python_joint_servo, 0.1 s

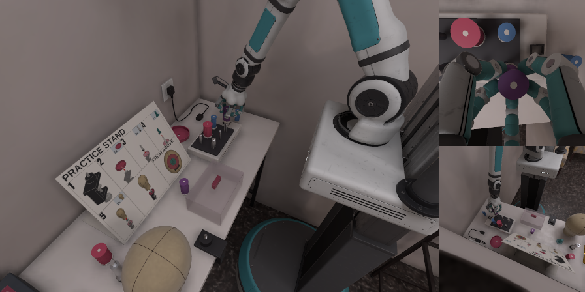R joints 20 32 126 4 3 120, 525 -167 166, 31 -11 -94, -78 -60 -19, 29, tips 0 -23 145, 24 -7 146, 13 18 145, -13 18 145, -21 -7 146. Torso joints 836. Base. Camera 204 607 772, 30 -65 -70, -90 -44 3
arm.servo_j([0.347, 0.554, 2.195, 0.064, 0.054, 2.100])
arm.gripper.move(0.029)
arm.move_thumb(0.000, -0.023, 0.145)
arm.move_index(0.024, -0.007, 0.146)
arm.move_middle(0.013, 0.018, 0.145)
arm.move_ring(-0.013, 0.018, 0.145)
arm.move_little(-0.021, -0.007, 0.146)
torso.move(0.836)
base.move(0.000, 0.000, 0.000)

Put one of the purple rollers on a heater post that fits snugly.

arm.servo_j([0.350, 0.554, 2.203, 0.285, 0.035, 1.879])
arm.gripper.move(0.014)
arm.move_thumb(0.000, -0.015, 0.141)
arm.move_index(0.011, -0.004, 0.140)
arm.move_middle(0.005, 0.007, 0.139)
arm.move_ring(-0.007, 0.007, 0.139)
arm.move_little(-0.005, 0.000, 0.138)
